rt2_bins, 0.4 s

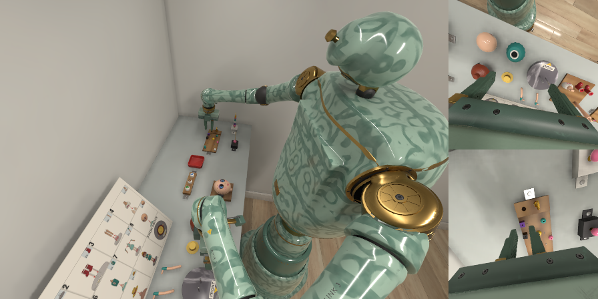R 421 -533 916, -1 1 -100, -99 15 1, 25. L 372 178 1006, -1 0 -100, 0 100 0, 110. Base. Camera 359 430 1675, -3 -72 -70, -100 -1 5

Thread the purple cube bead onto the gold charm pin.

0 129 128 122 128 128 128 198 128 128 128 128 128 128 0 128 128 128
